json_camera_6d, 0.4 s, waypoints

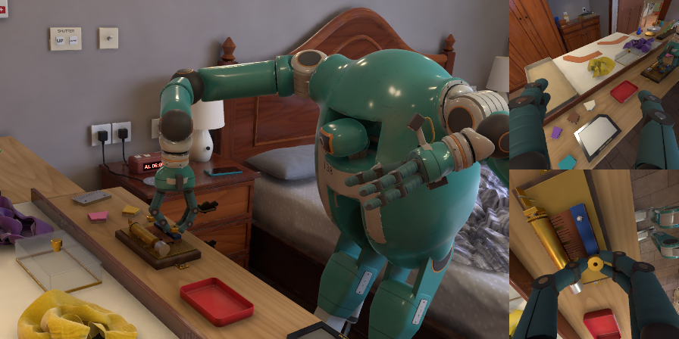R -185 128 1400, -6 95 30, 92 -6 38, 14, tips 0 -16 145, 12 15 146, -12 15 146. L 172 30 990, -93 36 3, -2 -15 99, 126, tips 0 75 145, 12 -74 147, -12 -74 147. Base. Camera 630, 7 -95 -31
{"right": {"position": [-0.185, 0.128, 1.400], "rotation": [-0.379, -0.299, 0.876, 0.923, -0.058, 0.380], "gripper": 0.014, "thumb": [0.000, -0.016, 0.145], "index": [0.012, 0.015, 0.146], "middle": [-0.012, 0.015, 0.146]}, "left": {"position": [0.172, 0.030, 0.990], "rotation": [-0.357, -0.923, -0.143, -0.020, -0.145, 0.989], "gripper": 0.126, "thumb": [0.000, 0.075, 0.145], "index": [0.012, -0.074, 0.147], "middle": [-0.012, -0.074, 0.147]}, "base": [0.000, 0.000, 0.000]}

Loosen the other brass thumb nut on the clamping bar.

{"right": {"position": [-0.183, 0.127, 1.400], "rotation": [-0.975, -0.122, 0.185, 0.213, -0.283, 0.935], "gripper": 0.000, "thumb": [0.000, 0.003, 0.135], "index": [0.012, -0.001, 0.139], "middle": [-0.012, 0.000, 0.140]}, "left": {"position": [0.173, 0.030, 0.990], "rotation": [-0.357, -0.923, -0.143, -0.020, -0.145, 0.989], "gripper": 0.126, "thumb": [0.000, 0.075, 0.145], "index": [0.012, -0.074, 0.147], "middle": [-0.012, -0.074, 0.147]}, "base": [0.000, 0.000, 0.000]}
